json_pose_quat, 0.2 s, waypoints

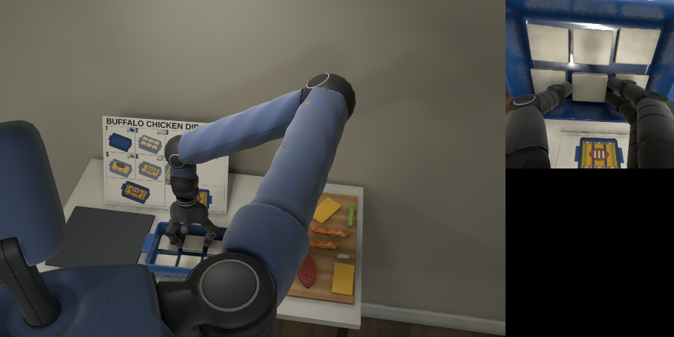R 689 -253 46, 0 0 -100, 41 91 0, 59, tips 0 -42 177, 15 40 178, -15 40 178. Camera -334 -163 1332, 69 -19 -70, -28 -96 -2
{"arm": {"position": [0.689, -0.253, 0.046], "rotation": [0.001, 0.208, 0.978, -0.001], "gripper": 0.059, "thumb": [0.000, -0.042, 0.177], "index": [0.015, 0.040, 0.178], "middle": [-0.015, 0.040, 0.178]}}

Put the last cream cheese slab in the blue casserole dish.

{"arm": {"position": [0.689, -0.253, 0.048], "rotation": [0.002, 0.209, 0.978, 0.001], "gripper": 0.062, "thumb": [0.000, -0.044, 0.177], "index": [0.015, 0.042, 0.178], "middle": [-0.015, 0.042, 0.178]}}
